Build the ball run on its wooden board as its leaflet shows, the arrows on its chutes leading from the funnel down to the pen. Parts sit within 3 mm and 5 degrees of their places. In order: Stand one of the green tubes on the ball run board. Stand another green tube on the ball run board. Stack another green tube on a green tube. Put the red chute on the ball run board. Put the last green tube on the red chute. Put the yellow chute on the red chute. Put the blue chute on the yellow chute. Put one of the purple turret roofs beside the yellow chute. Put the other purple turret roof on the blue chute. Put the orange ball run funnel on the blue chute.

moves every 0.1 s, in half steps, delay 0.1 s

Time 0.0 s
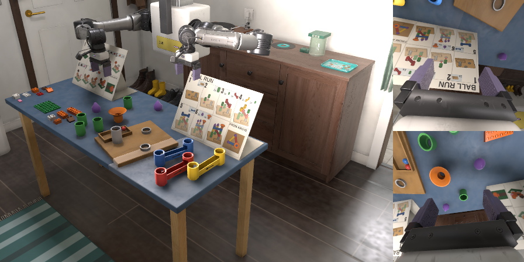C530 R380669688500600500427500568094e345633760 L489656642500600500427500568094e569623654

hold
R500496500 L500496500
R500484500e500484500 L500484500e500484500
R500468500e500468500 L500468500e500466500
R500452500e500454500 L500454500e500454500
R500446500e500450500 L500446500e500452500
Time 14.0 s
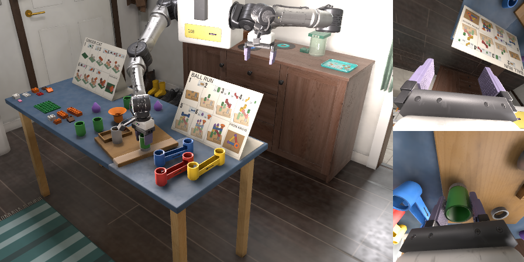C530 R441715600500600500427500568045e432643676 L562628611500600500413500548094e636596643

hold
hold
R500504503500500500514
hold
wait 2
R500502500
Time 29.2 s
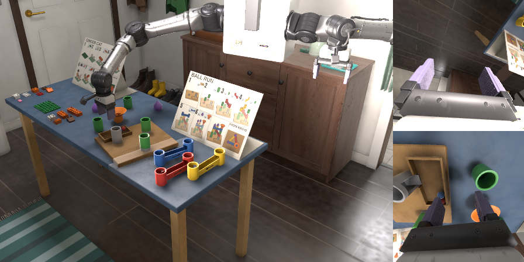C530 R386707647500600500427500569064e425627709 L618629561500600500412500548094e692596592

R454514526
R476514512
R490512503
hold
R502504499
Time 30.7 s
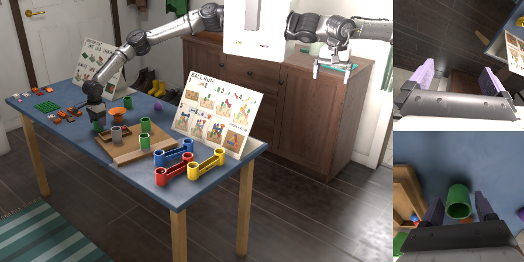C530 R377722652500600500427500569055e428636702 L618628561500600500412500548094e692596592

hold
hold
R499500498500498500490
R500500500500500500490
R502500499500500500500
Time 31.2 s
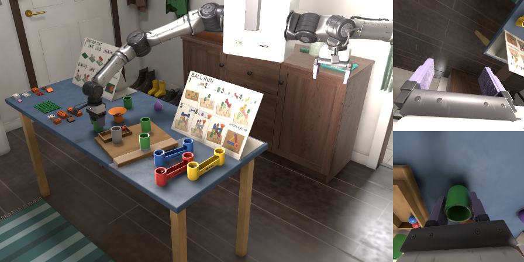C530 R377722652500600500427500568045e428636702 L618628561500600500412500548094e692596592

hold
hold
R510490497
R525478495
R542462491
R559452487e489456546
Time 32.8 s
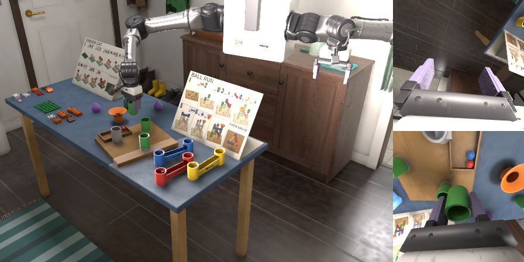C530 R430693640499600500427499568045e425622716 L618628561500600500412500548094e692596592

R544506490
R522508495
R509510498
R503506500
hold
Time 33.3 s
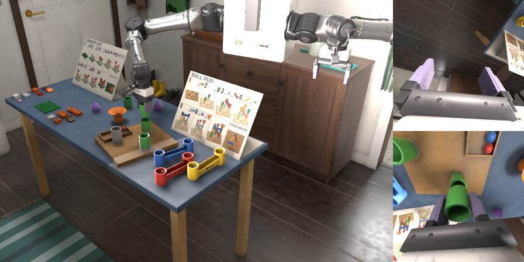C530 R438695637500600500427500568045e424623713 L618628561500600500412500548094e692596592

hold
hold
hold
R500512500
R500522500
R502526499
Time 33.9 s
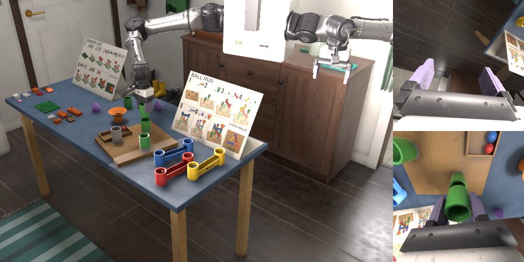C530 R438697638500600500427500568045e425623713 L618628561500600500412500548094e692596592

R500524500
R500522500
R500518500
R502510499
R500504500
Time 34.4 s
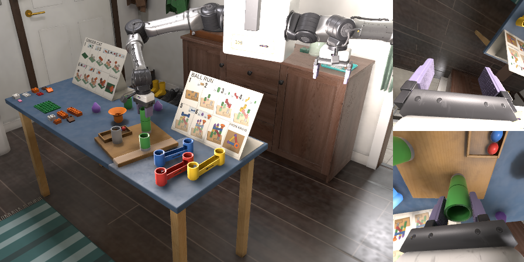C530 R438702638500600500427500568045e425625712 L618628561500600500412500548094e692596592

hold
hold
R500504500499500498514
hold
hold
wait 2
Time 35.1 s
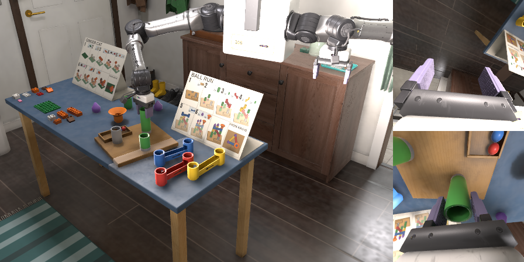C530 R438702638500600500427500568058e425626712 L618629561500600500412500548094e692596592

hold
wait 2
R500484500
R500464500
R500444500
R500438497500500500494
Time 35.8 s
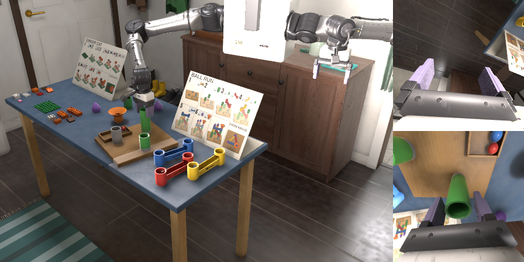C530 R438698637501600500427501568059e425623714 L618628561500600500412500548094e692596592

R507448484
R518466462
R532490435
R541504411
R549518397e511524392
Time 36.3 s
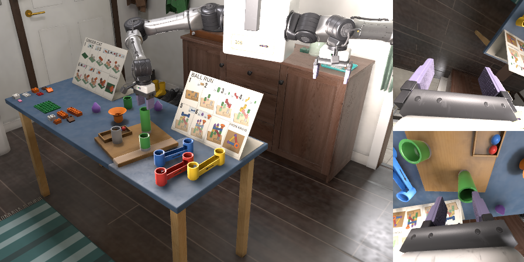C530 R442689628501600500427501568053e425624703 L618629561500600500412500548094e692596592

R554524390
R555530387
R555532387
R553532386500500503500
R553530386
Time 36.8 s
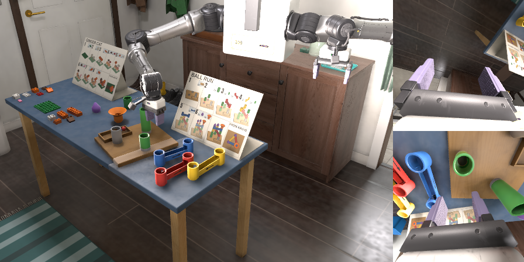C530 R456695600501600500427500568053e433632672 L618628561500600500412500548094e692596592

R555532387e564518389
R555532387
R553532388
R550532394
R542530410
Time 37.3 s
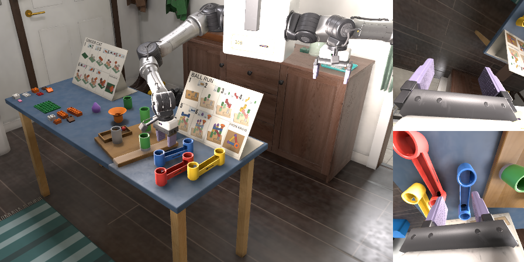C530 R470704570500600501427499568053e454638645 L618628561500600500412500548094e692596592

R532528432
R518524456
R508520478
R499512493
R499506498
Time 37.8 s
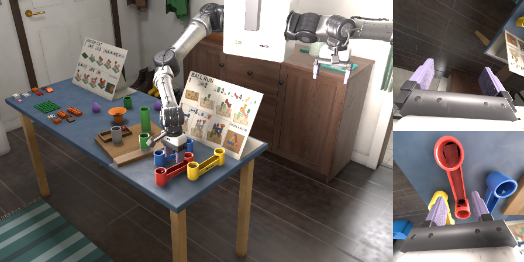C530 R477710557500600500427500568053e467640635 L618628561500600500412500548094e692596592

hold
R500502500
hold
hold
hold
hold
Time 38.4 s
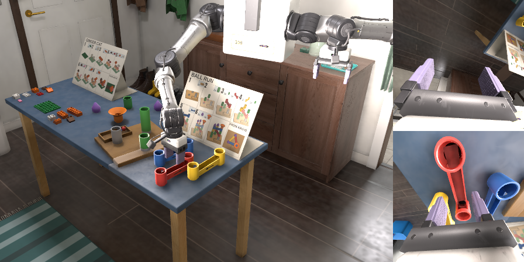C530 R476710557500600500427500568053e468641635 L618628561500600500412500548094e692596592

R498512501
R498526501500502500500
R498544501
R500554500499502498500
R501556502
R500548500500500500471
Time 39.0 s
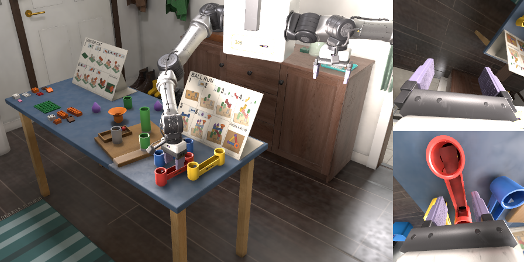C530 R476720557500600500428500569053e473646634 L618628561500600500412500548094e692596592

R500534500
R502520499
R500510500
hold
hold
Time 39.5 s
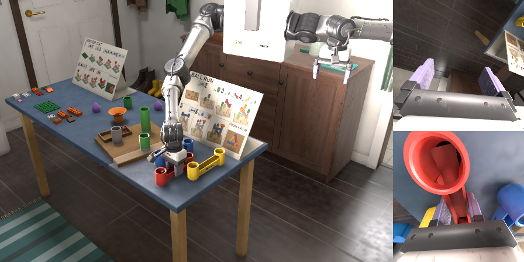C530 R476726557500600500428500569033e478648633 L618628561500600500412500548094e692596592

R500500500500500500490
R500500500500500500490
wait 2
R498484501
R494466505500498500500
R478446518500486500500e431470526
R464436532500470500500e413462539
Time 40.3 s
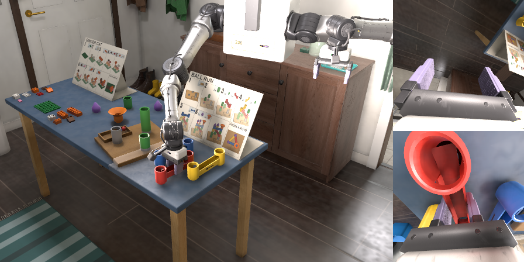C530 R476722558500600500427500568032e471645635 L618628561500600500412500548094e692596592

R456430541500452500500e411460546
R455432545502440499500e419460549
R455434545502432499500
R450436547500430500500
R449440548500430500500
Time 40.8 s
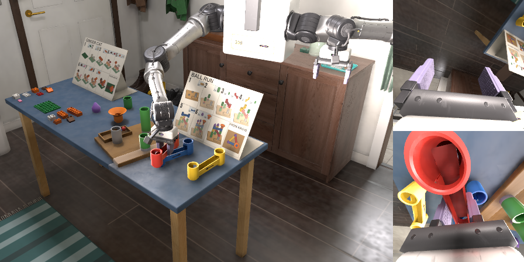C530 R465704569500600500404500526032e450635648 L618628561500600500412500548094e692596592

R447444552502430499500
R445448553502430499500
R442458556500432500500e450462559
R439470558500432500500
R436480561500432500500
